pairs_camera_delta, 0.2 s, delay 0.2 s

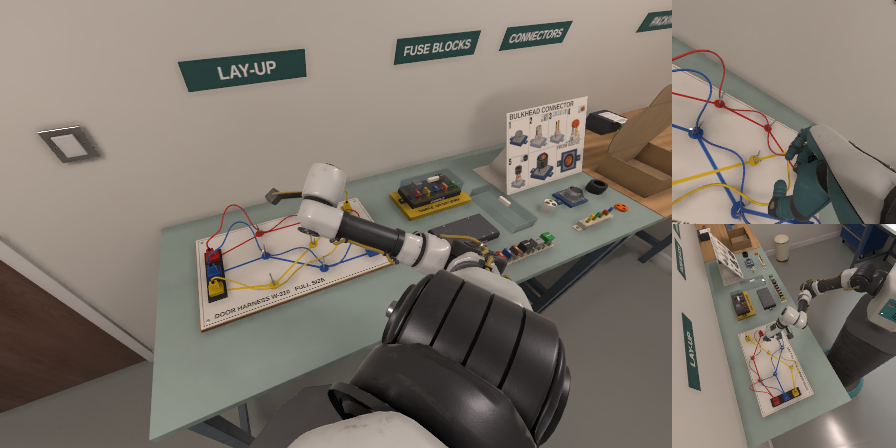R -52 -4 728, 2 72 70, -18 -68 71, 17, tips 17 25 107, 17 69 108, 6 44 74, -10 40 66, -22 39 59. Base. Head -52 45. Camera 680, 0 -70 -72

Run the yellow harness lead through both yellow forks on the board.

position x=-33 y=+33 z=+2 rotation rx=-0.9 ry=-18.4 rz=-16.5 grip=-3 thumb thumb_x=+0 thumb_y=+2 thumb_z=-1 index index_x=+0 index_y=-3 index_z=+0 middle middle_x=+0 middle_y=+0 middle_z=+1 ring ring_x=+0 ring_y=+0 ring_z=+0 little little_x=+1 little_y=+0 little_z=-1 | base forward=+0 left=+0 turn_left=+0.0 | head pan=+0.2 tilt=+0.0
